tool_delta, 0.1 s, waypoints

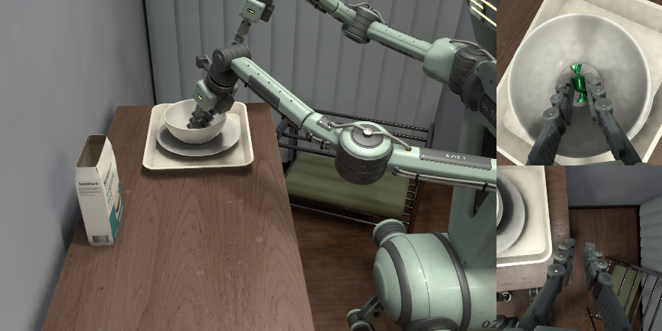R -36 492 1249, -38 91 13, 21 -5 98, 15. L -118 600 1039, -35 86 36, 73 1 69, 17. Camera 1443, 0 56 83, 100 0 0

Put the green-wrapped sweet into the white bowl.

R500500500 L500501500501499499511
